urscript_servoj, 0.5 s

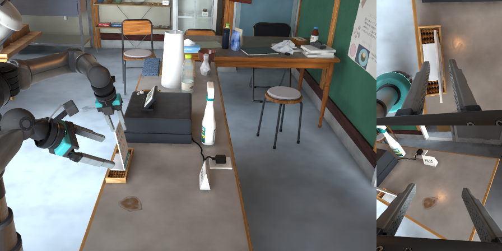R joints 41 67 -19 141 -105 66 49, 392 -122 290, 65 53 -55, 40 -85 -35, 80. L joints 88 62 -84 127 -106 108 153, 358 270 164, 16 34 -93, 99 0 17, 32. Torso joints 327. Camera 592 -993 785, 1 90 -43, 100 0 3
servoj([0.7149, 1.1702, -0.3332, 2.4642, -1.8387, 1.1600, 0.8562]) # right
rq_move(0) # right
servoj([1.5348, 1.0812, -1.4674, 2.2133, -1.8494, 1.8791, 2.6709]) # left
rq_move(153) # left
set_torso([0.327])

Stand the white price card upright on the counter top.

servoj([0.7087, 1.1724, -0.3322, 2.4650, -1.8413, 1.1555, 0.8550]) # right
servoj([1.6486, 0.9839, -1.5098, 2.0204, -1.7824, 1.7317, 2.6315]) # left
rq_move(126) # left
set_torso([0.329])
